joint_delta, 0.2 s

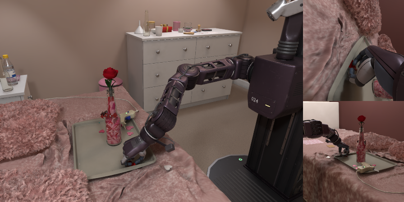R joints 91 5 -110 55 60 -64 60, 670 -31 5, 1 -26 -97, 100 -3 1, 4, tips 15 27 90, 15 49 91, 6 37 57, -8 35 51, -17 34 47. Torso joints 339. Camera 861 524 514, -39 -82 -42, -91 42 1

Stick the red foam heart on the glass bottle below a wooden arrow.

R500499499498499500496500t500500500i500500500m500500505r500499504l500499504
